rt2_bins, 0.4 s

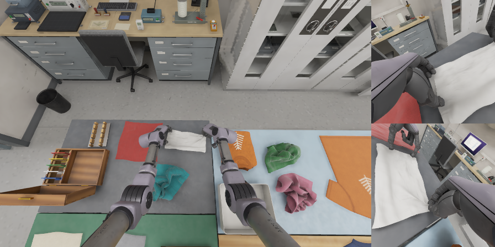R 540 -148 824, 0 7 -100, 79 61 5, 0, tips 16 44 122, 21 55 126, 5 52 124, -12 43 56, -28 40 51. L 550 102 817, -5 -29 -96, -98 22 -1, 62, tips 13 -2 124, 24 -80 125, 5 -78 125, -11 -40 66, -27 -37 59. Base. Camera 220 -2 1737, 41 -1 -91, -3 -100 0

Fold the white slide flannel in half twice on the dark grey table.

0 128 128 128 128 128 128 255 128 128 128 128 128 128 128 128 128 128 128 128 128 128 128 128 128 128 128 128 128 54 127 137 127 128 128 128 128 128 128 128 128 128 128 128 128 128 128 128
